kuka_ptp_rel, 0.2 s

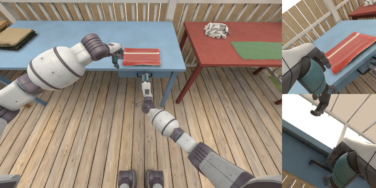R joints 40 14 -46 73 -119 -55 136, 778 -30 712, 98 3 -20, 20 0 98, 31, tips 21 32 153, 30 84 155, 6 84 154. L joints 74 47 -55 116 32 -70 49, 747 144 918, 17 -4 -98, -97 18 -17, 55, tips 21 -20 153, 30 -96 155, 6 -95 154. Torso joints 450. Base. Head 0 58. Camera 200 0 1392, 53 0 -85, 0 -100 0

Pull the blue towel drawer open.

R: PTP_REL {A1 1.13, A2 -0.40, A3 -0.13, A4 -1.50, A5 0.06, A6 0.04, A7 0.65}
R: GRIP(31.4)
L: GRIP(55.3)
